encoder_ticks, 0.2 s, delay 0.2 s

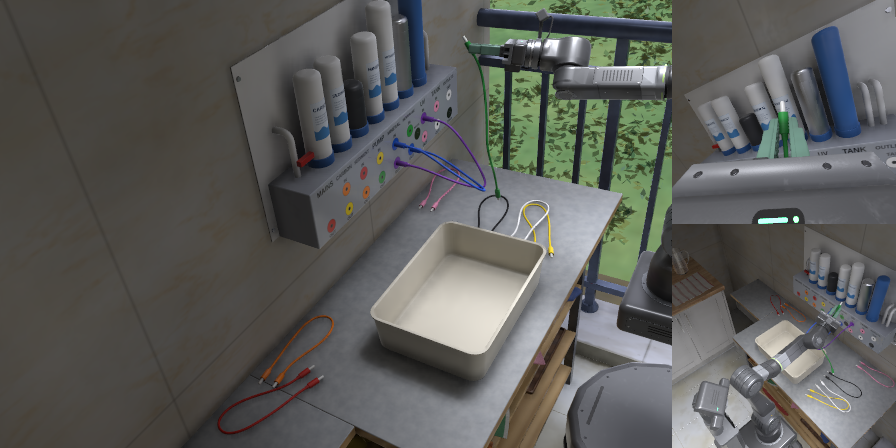R joints -6 0 94 -38 -12 54, 591 32 1393, 97 23 9, 25 -93 -27, 12. Torso joints 403. Base. Camera -15 1428 1992, 51 -64 -58, -83 -54 -13
1982,2052,3123,1613,1907,2662,12,403,0,0,2048

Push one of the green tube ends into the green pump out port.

1912,2024,3077,1620,2110,2743,0,403,0,0,2048
